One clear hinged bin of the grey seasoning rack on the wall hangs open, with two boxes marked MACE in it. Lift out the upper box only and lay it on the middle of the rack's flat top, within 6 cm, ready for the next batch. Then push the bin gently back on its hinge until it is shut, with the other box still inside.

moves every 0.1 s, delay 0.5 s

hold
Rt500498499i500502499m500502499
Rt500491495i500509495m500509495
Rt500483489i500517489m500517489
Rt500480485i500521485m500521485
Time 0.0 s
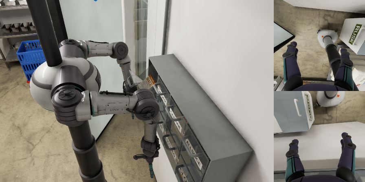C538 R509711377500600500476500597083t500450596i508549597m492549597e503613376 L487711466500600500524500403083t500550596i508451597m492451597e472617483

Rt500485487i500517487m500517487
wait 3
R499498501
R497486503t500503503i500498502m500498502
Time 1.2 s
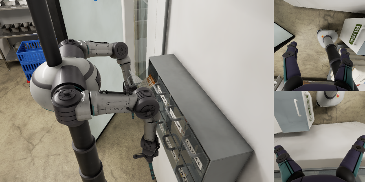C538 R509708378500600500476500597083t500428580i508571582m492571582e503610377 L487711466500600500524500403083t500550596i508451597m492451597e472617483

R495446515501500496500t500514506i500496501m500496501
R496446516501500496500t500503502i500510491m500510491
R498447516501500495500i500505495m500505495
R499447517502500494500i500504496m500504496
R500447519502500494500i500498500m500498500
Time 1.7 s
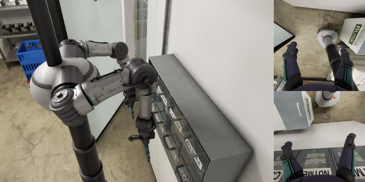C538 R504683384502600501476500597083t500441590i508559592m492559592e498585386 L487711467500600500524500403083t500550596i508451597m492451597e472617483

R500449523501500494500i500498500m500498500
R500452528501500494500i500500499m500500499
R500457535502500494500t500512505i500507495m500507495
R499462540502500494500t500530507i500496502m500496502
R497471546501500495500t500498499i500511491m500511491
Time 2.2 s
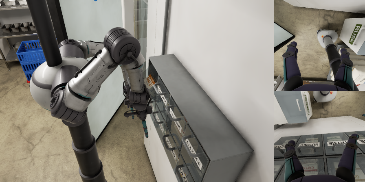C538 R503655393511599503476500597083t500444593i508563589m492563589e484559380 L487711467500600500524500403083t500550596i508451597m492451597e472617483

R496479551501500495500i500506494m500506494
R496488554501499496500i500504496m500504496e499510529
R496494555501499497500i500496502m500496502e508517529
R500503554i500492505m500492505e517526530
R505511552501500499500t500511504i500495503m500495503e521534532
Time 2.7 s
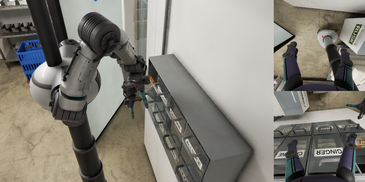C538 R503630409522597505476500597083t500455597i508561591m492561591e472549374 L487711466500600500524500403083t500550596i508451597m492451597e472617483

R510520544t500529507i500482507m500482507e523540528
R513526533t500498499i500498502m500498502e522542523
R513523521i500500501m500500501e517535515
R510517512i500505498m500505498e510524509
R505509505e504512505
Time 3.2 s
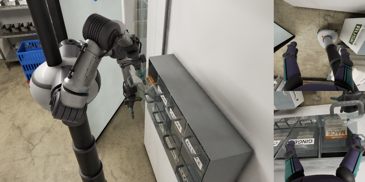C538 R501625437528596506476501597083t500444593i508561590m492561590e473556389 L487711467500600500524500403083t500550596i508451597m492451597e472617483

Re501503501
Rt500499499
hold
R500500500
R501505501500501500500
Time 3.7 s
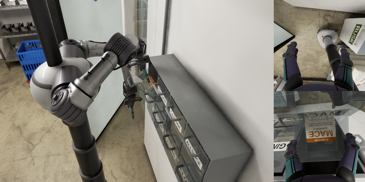C538 R507636453528596507476500597083t500446594i508555594m492555594e483575400 L487711467500600500524500403083t500550596i508451597m492451597e472617483

R503510501e505510501
R505514502501501500500e508514501
R507515502e509517501
R508516502e507518502
R508516502e506518501
R507513502e505517503
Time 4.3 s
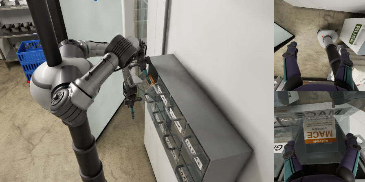C538 R508638454528596507476500597083t500444592i508556593m492556593e483576401 L487711467500600500524500403083t500550596i508451597m492451597e472617483

R506510501e503512501
Re502507501
hold
R500500500
hold
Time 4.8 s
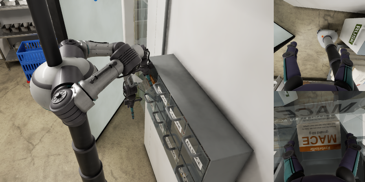C538 R512646455528596507477499597083t500444592i508556593m492556593e487585401 L487711467500600500524500403083t500550596i508451597m492451597e472617483

Rt500501501i500498501m500498501
Rt500505503i500495503m500495503
hold
Rt500499500i500496503m500501500
Rt500499499i500495502
Rt500501501i500498501m500498501
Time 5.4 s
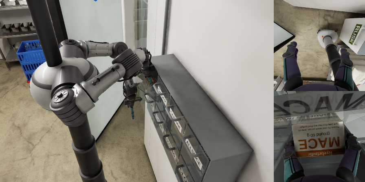C538 R513648455528596507477499597083t500444592i508556593m492556593e488589402 L487711467500600500524500403083t500550596i508451597m492451597e472617483

Rt500507503i500497501m500493503
Rt500510505i500496502m500491504
Rt500510504i500495502m500493503
R500499500i500494502
R499498500t500507503
R497495499m500494503e503498497
R494489498e503494495
R490482497t500508503i500494502m500493503e501487494
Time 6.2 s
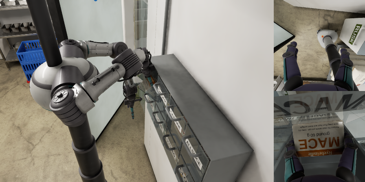C538 R513648455528596507477499597083t500446594i508551596m492553594e488588402 L487711466500600500524500403083t500550596i508451597m492451597e472617483

R486475496t500510504i500493503m500492503
R482468496t500511504i500492503m500491503
R480464495t500512504i500490503
R482462494
R485461493
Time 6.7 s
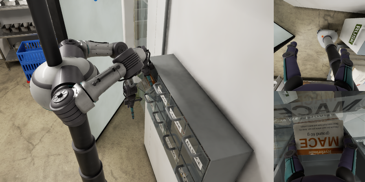C538 R512645455528596507477499597083t500448595i508549596m492552595e489587400 L487711467500600500524500403083t500550596i508451597m492451597e472617483

R489461492e495480488
R493463492e497484489
R496469493
R498476495
R499486497
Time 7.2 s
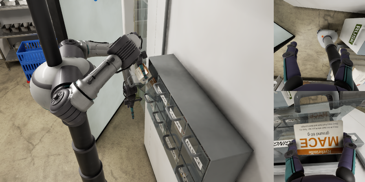C538 R503627453528596507477499597083t500449595i508548597m492550596e486574396 L487711467500600500524500403083t500550596i508451597m492451597e472617483

hold
hold
hold
R509493490
R518486479499500501500
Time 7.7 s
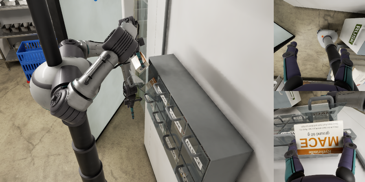C538 R500611449528596507477499597083t500449595i508548597m492550596e484565391 L487711467500600500524500403083t500550596i508451597m492451597e472617482

R525482469499500503500
R530482463498501504500
R533488460497501504500e515502470
R534494459497501505500
R535499459497500506500
R535502459497500505500
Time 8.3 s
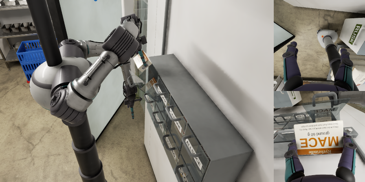C538 R503608445528596507477500597083t500449595i508548597m492550596e485564387 L487711467500600500524500403083t500550596i508451597m492451597e472617483

R534503459497501504500
R533505461498501503500
R530511469t500512504i500489503
R526516479499500500500e510515492
R519516488
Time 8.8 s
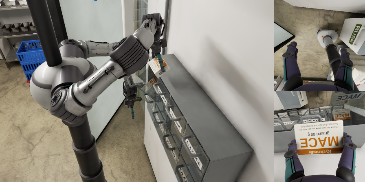C538 R521603424519598502478502597083t500449595i508548597m492550596e492565371 L487711467500600500524500403083t500550596i508451597m492451597e472617483

R513514495
R510510499
R509506501
R508506501
R508507502
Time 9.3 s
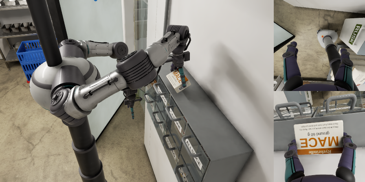C538 R537608406514599499478504598083t500449595i508548597m492550596e497570362 L487711466500600500524500403083t500550596i508451597m492451597e472617483

R508508502
R506507502
R503504501i500487504m500496502
hold
hold
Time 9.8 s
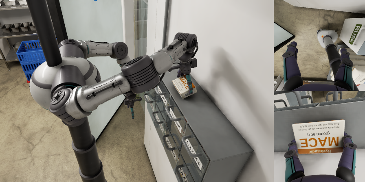C538 R543613405515599499478504598083t500449595i508548597m492549596e499575364 L487711467500600500524500403083t500550596i508451597m492451597e472617482

hold
Rt500508503i500490503m500496501
R500500501t500503501i500497501m500499500
R500499501t500499500i500501500m500501500
hold
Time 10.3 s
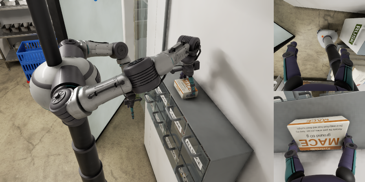C538 R546616405515599499478504598083t500450596i508549596m492549596e500577367 L487711466500600500524500403083t500550596i508451597m492451597e472617482

R499497500m500501500
R499494500t500500499i500500501m500501500
R497486500t500498499i500502499m500503499
R494477501500501500500t500494496i500506496m500506496
R485475505501506500500t500494496i500507495m500506496
R475480509502512500500
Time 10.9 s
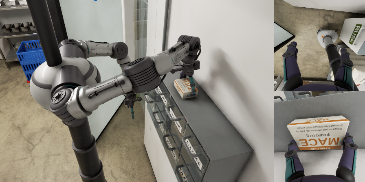C538 R546615406515599499478504598083t500447595i508551596m492551596e500577367 L487711467500600500524500403083t500550596i508451597m492451597e472617482

R469491512503515500500i500503498
R466501514503517501500m500501499e495491493
R466506515503519501500
R466507516503519501500
R465507516503519501500
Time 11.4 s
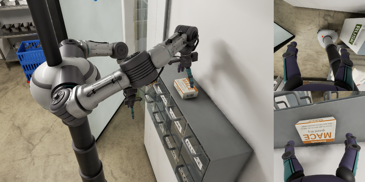C538 R541606407515599499484503599083t500443591i508556593m492557593e498573368 L487711467500600500524500403083t500550596i508451597m492451597e472617482

R465507515503519501500
R465507515503519501500
R466507515503518501500
R466507515503518500500
R466507516503519500500e491492512
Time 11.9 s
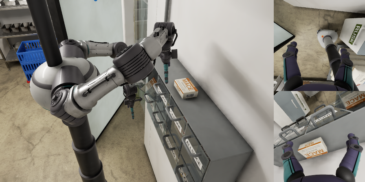C538 R524607415514599500516498599083t500441590i508558591m492558591e494566365 L487711467500600500524500403083t500550596i508451597m492451597e472617483

R465507516503519501500e491493513
R466507515503519501500e489493515
R466507515503519501500
R466507515503518501500
R466507515502518501500
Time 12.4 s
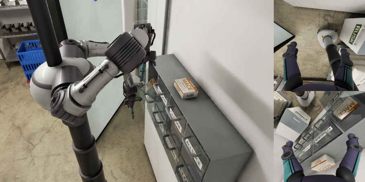C538 R506611424513599500548493587083t500441590i508558591m492558591e489561369 L487711467500600500524500403083t500550596i508451597m492451597e472617483

R466509516502519501500
R468513516503519501500
R471517516503519501500
R477523515503519501500
R483529514502518501500
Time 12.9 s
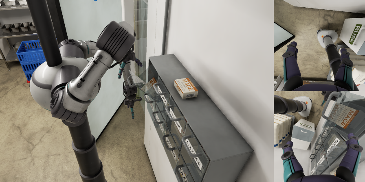C538 R487615432512599501575490565083t500441590i508558591m492558591e482557377 L487711467500600500524500403083t500550596i508451597m492451597e472617483

R489534513502514501500e496515524
R495536513502509501500e505521522
R508532511501505500500e515525516
R519525509e521525509
R522518506500500500500e521522504
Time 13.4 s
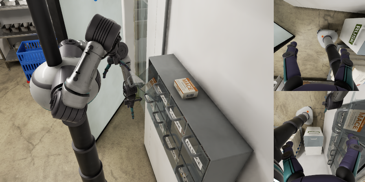C538 R473625441511599502593489535083t500441590i508558591m492558591e473556389 L487711467500600500524500403083t500550596i508451597m492451597e472617483

R518513504e517518501
R510507502
hold
hold
hold
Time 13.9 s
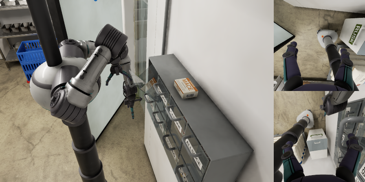C538 R476641447510599502597490523083t500441590i508558591m492558591e476566399 L487711467500600500524500403083t500550596i508451597m492451597e472617483

hold
R504496501500500501500
R507493502e508504495
R510491502500500502500e512507494
R511490502499500502500e510507495
R513489503499500502500e506504496
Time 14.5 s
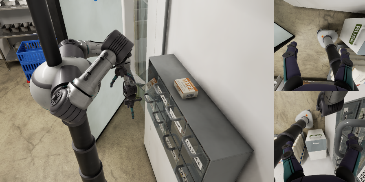C538 R479644447510599502597490524083t500441590i508558591m492558591e481571400 L487711467500600500524500403083t500550596i508451597m492451597e472617482

R513490504500500502500
R513491504500500502500
R513492503499500502500
R514492503499500502500
R514493503499500502500
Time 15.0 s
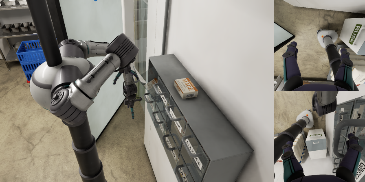C538 R484640448507600501597492524083t500441590i508558591m492558591e485573397 L487711466500600500524500403083t500550596i508451597m492451597e472617482

R512495503500500502500
R510496503500500502500
R508497502
R506498501
R505498501
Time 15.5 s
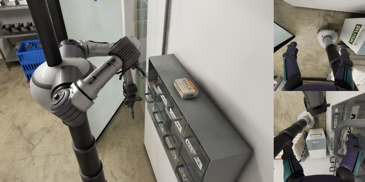C538 R491635450503600501597497524083t500441590i508558591m492558591e486576397 L487711467500600500524500403083t500550596i508451597m492451597e472617483

R503498501500500501500
R502499501
R502500500
R502499500
R502499500
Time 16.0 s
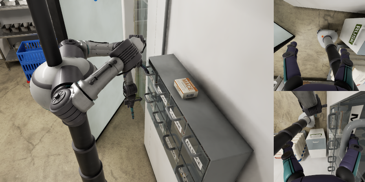C538 R496634451501600500597499524083t500441590i508558591m492558591e487578398 L487711467500600500524500403083t500550596i508451597m492451597e472617483

R502499501
hold
R502500500
R502500500
R502499500
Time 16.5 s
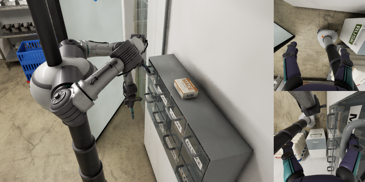C538 R498633452500600500597500524083t500441590i508558591m492558591e487579398 L487711467500600500524500403083t500550596i508451597m492451597e472617483

R501499501
hold
R500500500
hold
hold
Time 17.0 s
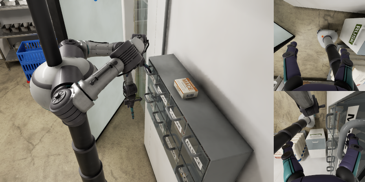C538 R499633452500600500597500524083t500441590i508558591m492558591e487580398 L487711467500600500524500403083t500550596i508451597m492451597e472617483

R498491499
R495482498
R488474497
R481470495e495481492
R474470493e494479490
R469473492e492478490
R472478492
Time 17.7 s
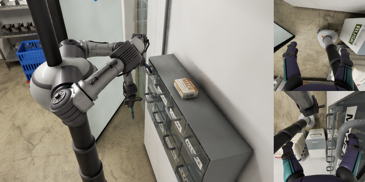C538 R499632452500600500597500524083t500441590i508558591m492558591e487579399 L487711467500600500524500403083t500550596i508451597m492451597e472617483

R478484494
R488491497
R496497499
hold
hold
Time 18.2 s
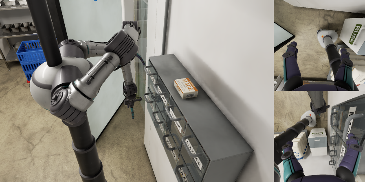C538 R488617450500600500597500524083t500441590i508558591m492558591e484569394 L487711467500600500524500403083t500550596i508451597m492451597e472617483

hold
hold
hold
hold
hold
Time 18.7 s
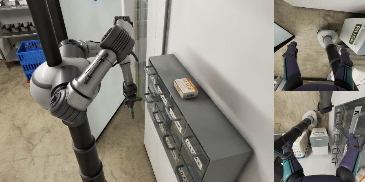C538 R482613448500600500597500524083t500441590i508558591m492558591e482565392 L487711467500600500524500403083t500550596i508451597m492451597e472617483

hold
hold
hold
hold
hold
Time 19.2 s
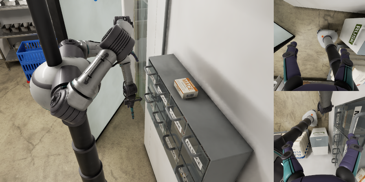C538 R482613448500600500597500524083t500441590i508558591m492558591e482565392 L487711467500600500524500403083t500550596i508451597m492451597e472617483

hold
hold
hold
hold
hold
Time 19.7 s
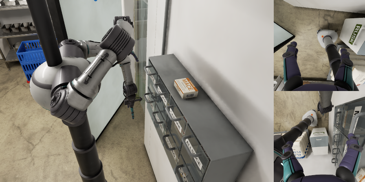C538 R482613448500600500597500524083t500441590i508558591m492558591e482565392 L487711467500600500524500403083t500550596i508451597m492451597e472617483

done
